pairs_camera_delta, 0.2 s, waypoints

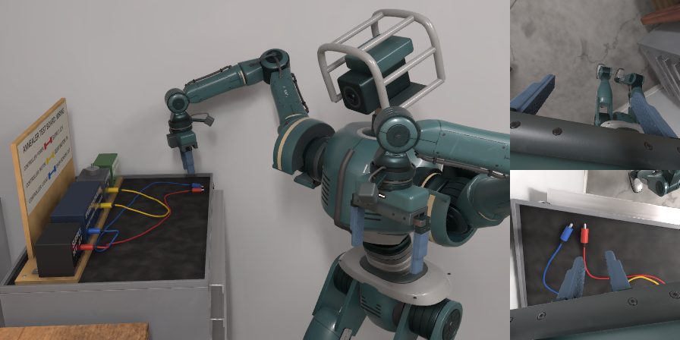R -198 -8 1747, 12 90 41, 41 33 -85, 31. L 215 134 962, 1 94 35, -65 -26 71, 110. Base. Camera 696, -1 -94 -35

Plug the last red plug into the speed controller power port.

R: position x=+6 y=+0 z=+10 rotation rx=-0.3 ry=+6.7 rz=+2.1 | L: position x=+0 y=+0 z=+0
